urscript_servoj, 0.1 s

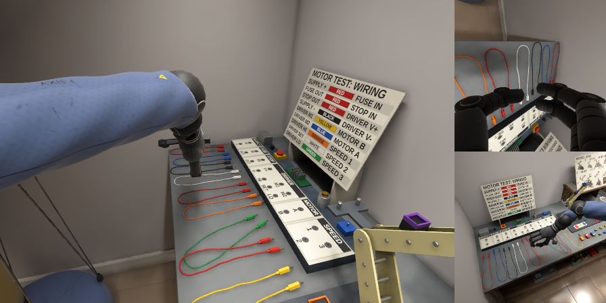R joints 36 55 -54 107 -50 -5 46, 707 -190 166, 24 63 -74, 20 71 67, 19, tips 0 -22 159, 15 20 160, -15 20 160. Torso joints 933. Base. Camera 543 -840 538, 34 81 -47, 92 -39 0
servoj([0.6267, 0.9652, -0.9426, 1.8618, -0.8721, -0.0935, 0.8033])
rq_move(223)
set_thumb([0.000, -0.022, 0.159])
set_index([0.015, 0.020, 0.160])
set_middle([-0.015, 0.020, 0.160])
set_torso([0.933])
set_base([0.000, 0.000, 0.0000])

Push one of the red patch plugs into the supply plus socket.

servoj([0.7026, 0.9255, -1.0151, 1.8480, -0.9147, -0.0939, 0.8701])
set_thumb([0.000, -0.022, 0.158])
set_base([0.000, 0.000, -0.0002])
